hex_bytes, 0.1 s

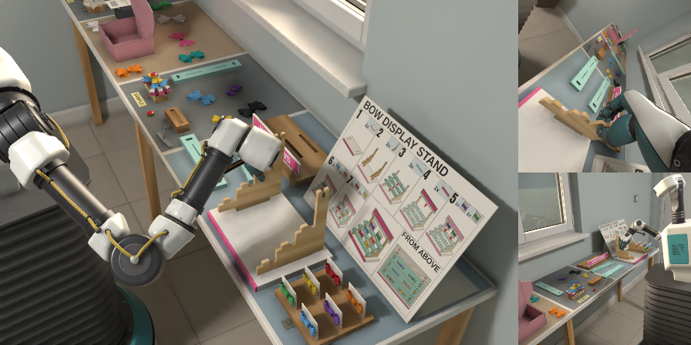R 1 866 1024, 27 94 23, -41 -10 90, 3, tips 14 35 124, 24 53 125, 6 54 125, -10 43 56, -22 42 51. Base. Camera 1735, 0 64 77, 100 0 0

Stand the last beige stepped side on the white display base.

8148018177F27DA800FFF800800800800800800800800800800800800800800800800800800
